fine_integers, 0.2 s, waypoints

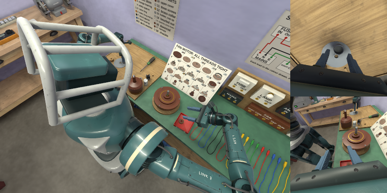R 374 -230 212, -17 85 -50, 98 20 0, 55. L 524 502 67, 0 0 -100, -59 -81 0, 55. Base. Camera -10 -288 928, 36 37 -85, 67 -74 -3
37389,-23021,21155,-13949,-17011,-8028,5482,52376,50164,6703,29866,-9681,69,5506,0,0,0

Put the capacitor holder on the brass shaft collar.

37388,-23022,21150,-13947,-17010,-8030,5482,52376,50164,6303,29823,-9812,69,5506,1,-1,1
